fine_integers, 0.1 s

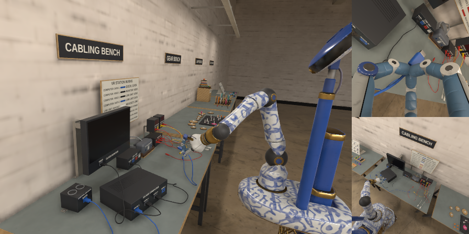R 529 189 268, 74 -31 -60, -8 -92 38, 0, tips 0 -9 134, 5 3 132, -8 6 134. Base. Camera 266 1195 702, 29 -93 -24, -95 -31 6
52901,18941,26750,25021,1204,11356,0,0,-866,13418,465,283,13187,-757,571,13448,0,0,0

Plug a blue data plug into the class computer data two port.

52641,19626,24808,25195,1321,11215,1404,0,934,11818,-1535,-918,11185,1543,-930,11046,-2,8,0
